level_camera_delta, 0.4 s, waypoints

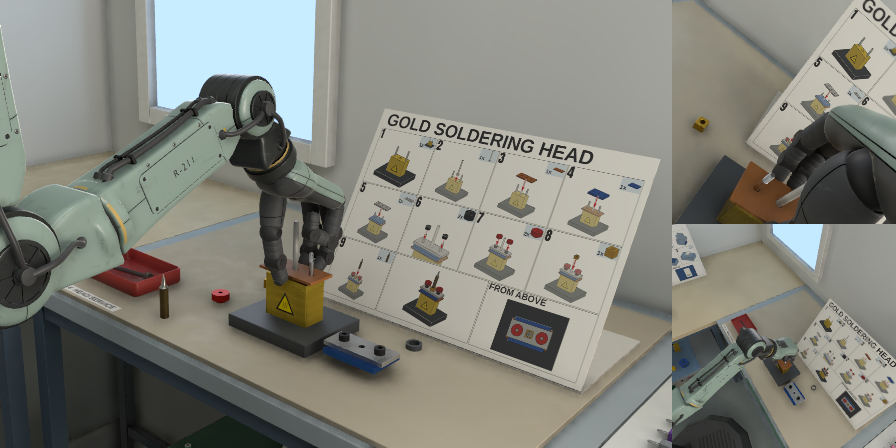R -37 409 1045, 0 100 0, 66 0 75, 39, tips 19 26 149, 30 84 150, 8 84 150, -13 51 67. Camera 1360, 1 32 95, 100 -4 0

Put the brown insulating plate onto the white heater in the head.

R500505500500500500502t500499500i500501500m500501500r500499501
